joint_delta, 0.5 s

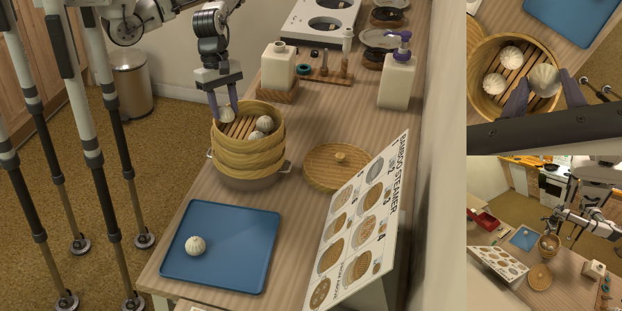R joints -22 101 77 129 86 81 -48, 528 -306 239, 14 -26 -96, -88 -48 0, 44. Torso joints 668. Base. Camera 537 -1369 972, 0 77 -64, 100 -3 -3

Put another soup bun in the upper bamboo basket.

R342447488538490506667499 B500500500
